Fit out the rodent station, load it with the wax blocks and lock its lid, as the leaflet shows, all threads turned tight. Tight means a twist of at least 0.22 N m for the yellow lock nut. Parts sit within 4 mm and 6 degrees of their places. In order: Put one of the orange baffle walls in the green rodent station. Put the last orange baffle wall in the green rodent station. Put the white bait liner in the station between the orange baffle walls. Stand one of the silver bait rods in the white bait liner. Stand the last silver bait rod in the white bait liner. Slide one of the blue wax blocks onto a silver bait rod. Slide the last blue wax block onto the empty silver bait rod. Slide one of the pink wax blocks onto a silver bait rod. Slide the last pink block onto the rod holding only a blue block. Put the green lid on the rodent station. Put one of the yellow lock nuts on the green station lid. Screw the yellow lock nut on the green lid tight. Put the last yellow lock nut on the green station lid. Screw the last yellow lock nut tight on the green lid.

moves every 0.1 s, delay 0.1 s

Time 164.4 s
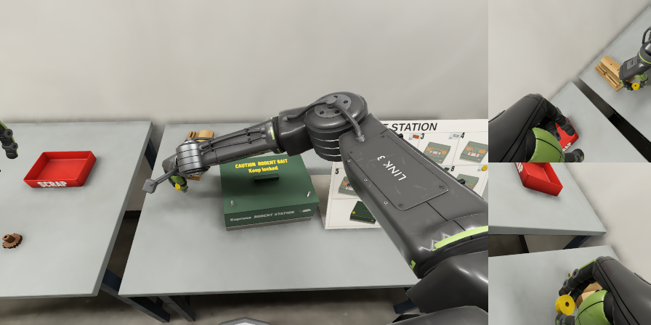C549 R455637350500600500430500572019t514527625i525561626m507561625r490541558l479541552e543556325 L402569316500600500485500401011t515471624i515435626m506456574r490460566l479461559e369541225

R533457477499486500500t503520494i497488496m499492496r500501499l500501499e541461502
R535458477499486500500t503521494r500501499e540463498
R538461477500486500500m500492497e542467494
R542466477500486500500i498487496r500502499e544471490
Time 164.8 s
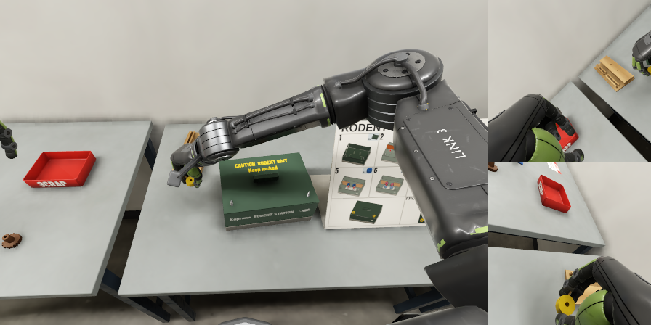C549 R469619341500600500418500557018t514527625i524561626m506561625r490542556l478542551e561540326 L402569316500600500485500401011t515471624i515435626m506456574r490460566l479461559e369541225

R545475476499487500500e546475486
R546487475499489499500e544486485
R539498478499491499500e535497487
R527505484e524502491
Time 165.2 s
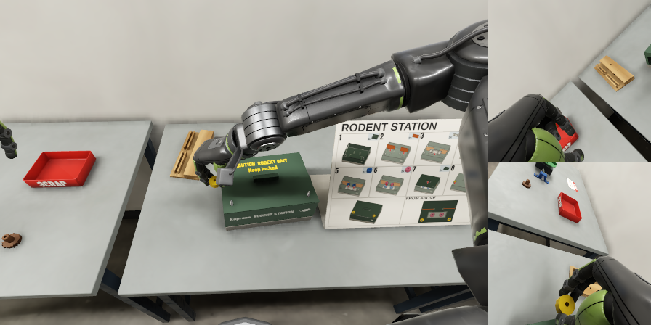C549 R487609332500600501409499541018t514527625i525561626m506561625r490543556l478542551e581531320 L402569316500600500485500401011t515471624i515435626m506456574r490460566l479461559e369541225

R516508491499498500500t503518495i498489496m500494497e512503495
Rt503516496i498490497m500495498e506501498
hold
hold
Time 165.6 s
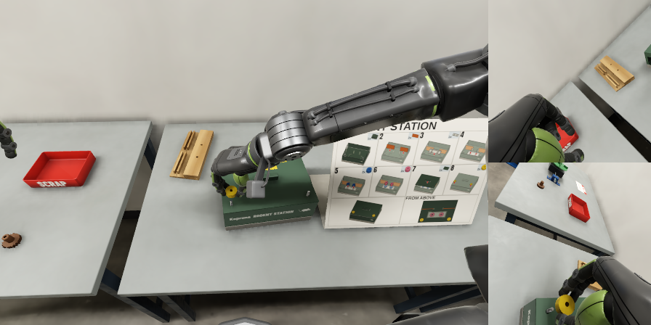C549 R494611327499600500407500536019t514527625i525561626m506561625r490543556l478542551e588531318 L402569316500600500485500401011t515471624i515435626m506456574r490460566l479461559e369541225

hold
R501509499
R501518500
R500521500
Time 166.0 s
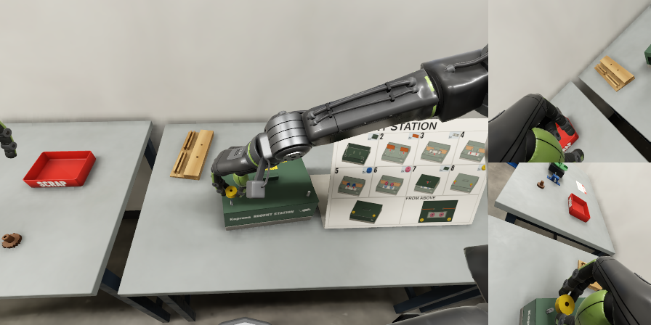C549 R494612327500600500407500537019t515527625i525561627m506561625r490543556l478542551e588533318 L402569316500600500485500401011t515471624i515435626m506456574r490460566l479461559e369541225

R500518501
R501511500
R501503500
R501499501
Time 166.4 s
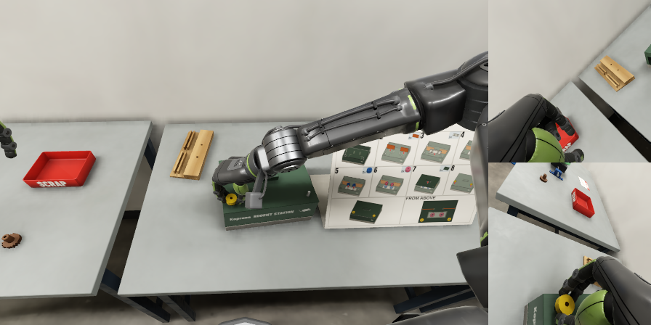C549 R494620327500600499407500536019t515527625i525561627m506561625r490543556l478542551e587538319 L402569316500600500485500401011t515471624i515435626m506456574r490460566l479461559e369541225

R500499501
R501500500
R501501499
R501502499
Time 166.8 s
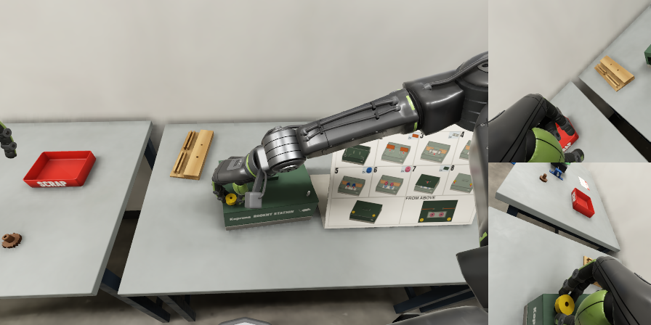C549 R494620328500600499407500536019t515527625i525561627m506561625r490543556l478542551e586539320 L402569316500600500485500401011t515471624i515435626m506456574r490460566l479461559e369541225

hold
R501500499
hold
hold
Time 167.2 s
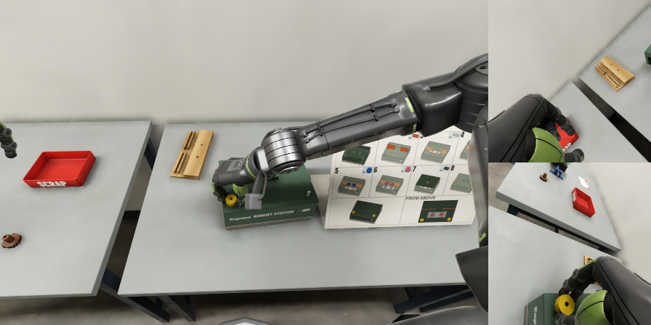C549 R494621328500600499407500537019t515527625i525561627m506561625r490543556l478542551e586539320 L402569316500600500485500401011t515471624i515435626m506456574r490460566l479461559e369541225

R502503499t501508498i499494498m500497499
R502507499t501500500i500499500m500499500
R501505499500502500500t500499500i500501500m500501500
R501502499500505500500m500501500
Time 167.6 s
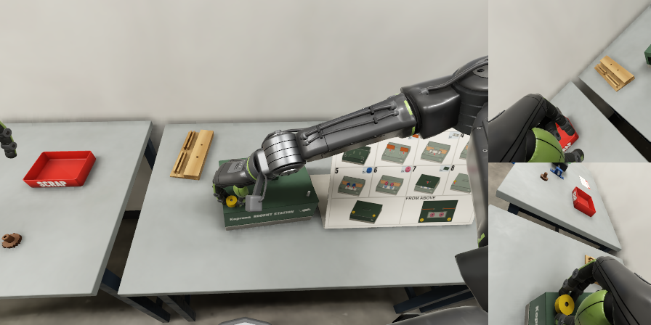C549 R494622328499600499407500537020t515526625i525562627m507561626r490543556l478542551e587541320 L402569316500600500485500401011t515471624i515435626m506456574r490460566l479461559e369541225

R502501499500512500500
R502500499500521500500
R502500498500532500500e494520503 Le500500502
R502499499500541500500
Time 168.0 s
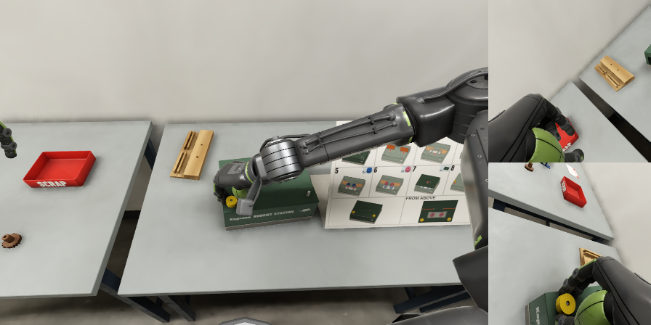C549 R494623328500600499415500552023t515525625i525563627m507563626r490543556l478542551e587546320 L402569316500600500485500401011t515471624i515435626m506456574r490460566l479461559e369541225

R502499499500546500500
R502500499501547501500t500502500m500498499e466518510
R502499499501547500500
R502499498500546500500
